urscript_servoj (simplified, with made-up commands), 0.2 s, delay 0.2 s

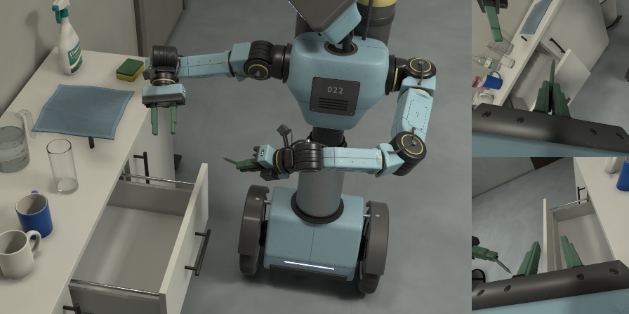R joints -13 73 49 123 -96 76 21, 407 -446 967, 79 18 -59, 10 -98 -16, 38. L joints 80 -2 -70 67 -66 61 -109, 434 -223 897, -26 -82 -51, -33 57 -75, 7. Torso joints 79. Camera 1694 -43 2023, -75 -12 -65, -17 98 2
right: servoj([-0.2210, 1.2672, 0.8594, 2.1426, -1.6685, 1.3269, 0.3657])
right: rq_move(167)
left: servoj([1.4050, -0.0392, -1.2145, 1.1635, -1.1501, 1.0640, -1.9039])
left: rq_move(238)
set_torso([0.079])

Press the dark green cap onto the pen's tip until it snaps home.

right: servoj([-0.2504, 1.3145, 0.9039, 2.1562, -2.0281, 1.5292, 0.7333])
left: servoj([1.4201, -0.0527, -1.2281, 1.1234, -1.1592, 1.0148, -1.7692])
left: rq_move(255)
